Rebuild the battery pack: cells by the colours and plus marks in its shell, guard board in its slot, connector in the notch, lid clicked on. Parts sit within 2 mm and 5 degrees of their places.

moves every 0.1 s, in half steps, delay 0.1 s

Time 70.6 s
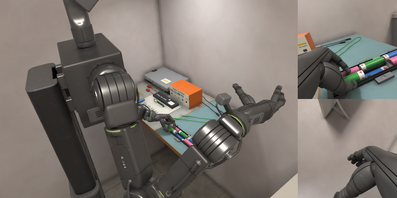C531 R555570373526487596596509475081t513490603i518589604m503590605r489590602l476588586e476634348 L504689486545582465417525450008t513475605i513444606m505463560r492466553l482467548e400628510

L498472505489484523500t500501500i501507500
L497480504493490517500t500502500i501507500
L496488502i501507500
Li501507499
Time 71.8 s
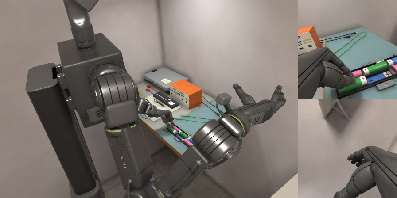C531 R555570373526487596596509475081t513490603i518589604m503590605r489590602l476588586e476634348 L504685487537585464420511442000t513467605i514456606m505463563r491466556l482467550e404625518

L502526504t501490496i502510496l501500498e509506496
L501522502t500495499i500501500m500500497l501500498e506506495
L499520503t501492498i501505498m500500497r500500498l500500498e504506494
L501518502t501489497i501508497r500499498e503506492
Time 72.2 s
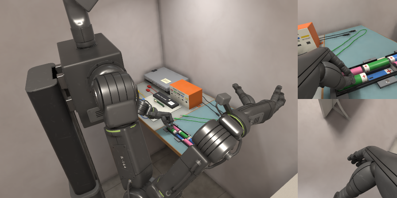C531 R555570373526487596596509475081t513490603i518589604m503590605r489590602l476588586e476634348 L504688487537585463419510442000t513468605i515459605m505463560r492466553l482467548e405625517

L501514502m500500498l500499499e502506495
Lt500488496r500499499l500499499e502504495
hold
hold
hold
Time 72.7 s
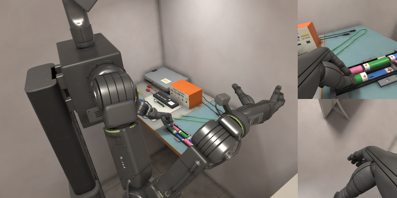C531 R555570373526487596596509475081t513490603i518589604m503590605r489590602l476588586e476634348 L504689487538585463419510442000t513469605i515459605m505463557r492465551l482466546e405626517

L496496509
L490478521
L480464539504508503500t500494498i500502499m500500501r500500501l501501501
L471456555507520505500t500505499i498489501m500500504r500500502l501501502
L463462565513532507500t500513500i497480502m500500505r500499503l500501503
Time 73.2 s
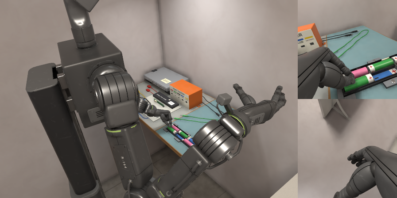C531 R556570373526487596596509475081t513490603i518589604m503590605r489590602l476588586e476635348 L502685491536586463418510443000t512468605i515459605m505463557r492465551l482467546e404623520

L462468571516540510500t500513500i498483500m500500504r500500502l500500503
L460476572518544509500r500500502
L459480574519546511500
L459484574518546509500r500501501
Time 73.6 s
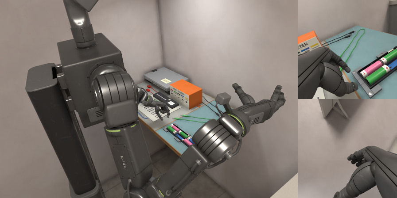C531 R555570373526487596596509475081t513490603i518589604m503590605r489590602l476588586e476634348 L496680503523591465407510464015t512480605i513441606m505464562r492465554l482467550e404608535

L457486575520544508500
L457488575519544506500r500501501
L456490573521544505500
L458492573520542504500
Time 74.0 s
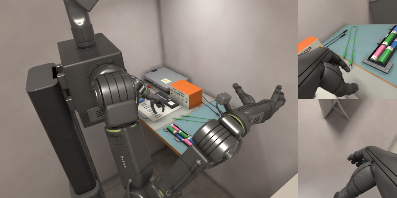C531 R555570373526487596596509475081t513490603i518589604m503590605r489590602l476588586e476634348 L489678516510595471401508491016t512481605i513441605m505464562r492466555l482467550e407592545

L459494570519540502500
L457498571521540501500
L455498572521542501500
L452500573522544500500
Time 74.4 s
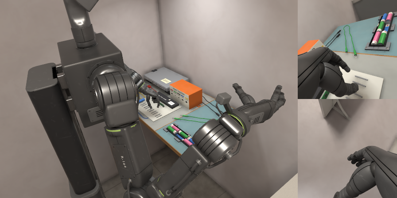C531 R555570373526487596596509475081t513490603i518589604m503590605r489590602l476588586e476634348 L482678528504598480401507515016t512481605i513440605m505464562r492466556l482467550e413579549

L452502573522544500500e502478504
L454504573521544498500e488494499
L454506573521544496500e485504496
L454506573520544495500e487506497
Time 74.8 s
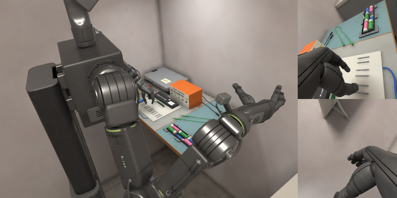C531 R555570373526487596596509475081t513490603i518589604m503590605r489590602l476588586e476634348 L474678541502600492409505541016t512481605i513440605m505464562r492466556l482467550e413574550

L452508573520544495500
L454510573521544492500
L454510573520544490500
L455514570519542488500
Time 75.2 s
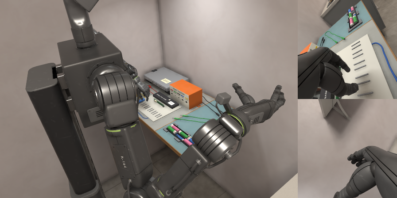C531 R555570373526487596596509475081t513490603i518589604m503590605r489590602l476588586e476635348 L467679554505600502423503563016t512481605i513440605m505464562r492466556l482467550e412575550

L455518570518542487500
L461524560514538488500
L470526547513532489500
L482520527508520494500
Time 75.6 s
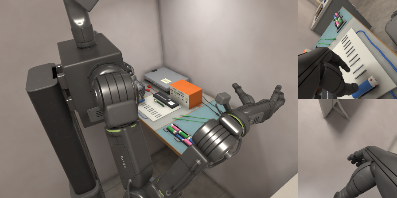C531 R555570373526487596596509475081t513490603i518589604m503590605r489590602l476588586e476635348 L460683566514599509440501580016t512481605i513440605m505464562r492466556l482467550e414579550

hold
hold
hold
hold
hold
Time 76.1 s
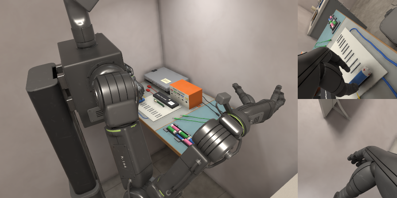C531 R555570373526487596596509475081t513490603i518589604m503590605r489590602l476588586e476635348 L459685568517598511445500584016t512481605i513440605m505464562r492466556l482467550e416582550

L495510498
L492520497
L492528497
L496526497
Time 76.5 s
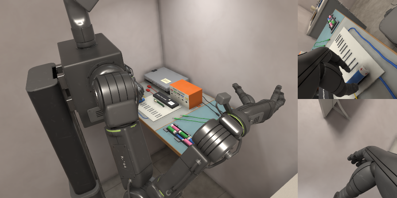C531 R555570373526487596596509475081t513490603i518589604m503590605r489590602l476588586e476635348 L458687568517598511445500584016t512481605i513440605m505464562r492466556l482467550e417583549

L497520499
L499514498t500496500i500503500
L499508498t500494500i500505500
Lt500494500i500505500
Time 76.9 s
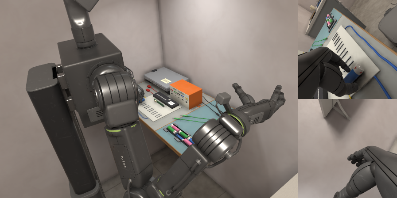C531 R555570373526487596596509475081t513490603i518589604m503590605r489590602l476588586e476635348 L458691568517598511445500584014t513479605i513442605m505464562r492466556l482467550e419587549

Lt500495500i500506500
L499500498t500495500i500506500
Lt500495500i500501500
Lt500496499i501505499
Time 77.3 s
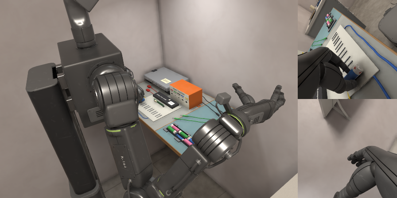C531 R555570373526487596596509475081t513490603i518589604m503590605r489590602l476588586e476635348 L458691568517598511445500584007t513474605i513446606m505464562r492466556l482467550e419587548

Lt501492497i502510497m500500498r500500498l500500499
Lt501488496i502515495m500500497l500500498
Lt501488496i502513495r500500497l501500498
Lt501487496i502514495m500500497l501500498
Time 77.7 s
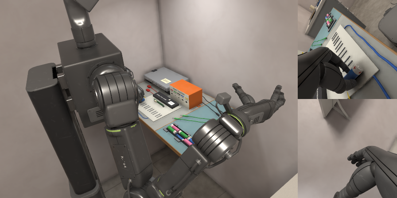C531 R555570373526487596596509475081t513490603i518589604m503590605r489590602l476588586e476635348 L458691568517598511445500584005t513473605i513447606m505463560r492466554l482467548e420587548

Li502513496r500500498l501500498
Lm500500497r500500498l500500498
L498496496
Lm500500497r500500498l500500498
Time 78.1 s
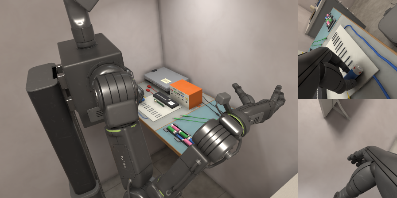C531 R555570373526487596596509475081t513490603i518589604m503590605r489590602l476588586e476635348 L458691568517598511445500584005t513473605i513447606m505463557r492467551l482467546e420587548

hold
Lm500500498r500500498l500499498
hold
hold
L500488496m500499499r500499499l500499499
